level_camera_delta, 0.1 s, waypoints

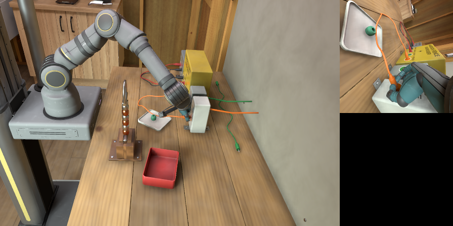R 124 592 801, 45 89 3, -5 -1 100, 3, tips 18 28 91, 15 49 92, 5 38 52. Base. Camera 644, 5 58 81, 100 -8 0

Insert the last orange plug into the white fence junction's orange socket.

R503500499499501500497t500519488i504481487m500500500 B501499500
